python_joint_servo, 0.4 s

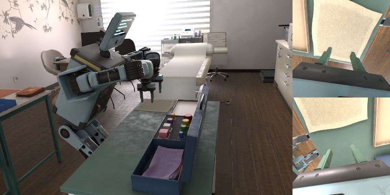R joints 133 2 -100 107 -80 77 14, 358 67 106, 0 -1 -100, 100 -3 0, 59. L joints 135 69 -106 137 -87 85 -24, 360 281 105, 0 0 -100, -100 3 0, 59. Torso joints 376. Base. Camera 837 -1424 654, -29 90 -32, 96 29 -7
right.servo_j([2.316, 0.028, -1.751, 1.861, -1.389, 1.347, 0.247])
right.gripper.move(0.059)
left.servo_j([2.362, 1.196, -1.857, 2.389, -1.517, 1.482, -0.424])
left.gripper.move(0.059)
torso.move(0.376)
base.move(0.000, 0.000, 0.000)

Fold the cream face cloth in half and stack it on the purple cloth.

right.servo_j([2.316, 0.030, -1.751, 1.863, -1.389, 1.346, 0.247])
left.servo_j([2.363, 1.194, -1.857, 2.389, -1.516, 1.482, -0.422])
base.move(0.000, 0.050, 0.000)
